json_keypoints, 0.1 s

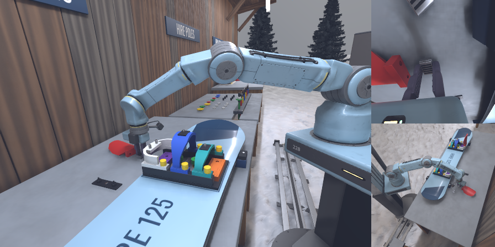R 711 -239 16, -1 0 -100, -66 75 0, 21. Base. Camera 715 425 325, -25 -92 -30, -96 28 -7
{"arm": {"points": [711.5, -238.6, 135.9, 724.3, -254.2, 15.8, 697.0, -223.4, 16.0]}, "base": [0.0, 0.0, 0.000]}

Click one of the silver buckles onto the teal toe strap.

{"arm": {"points": [710.1, -238.5, 163.9, 720.0, -251.0, 43.9, 698.4, -226.6, 44.0]}}
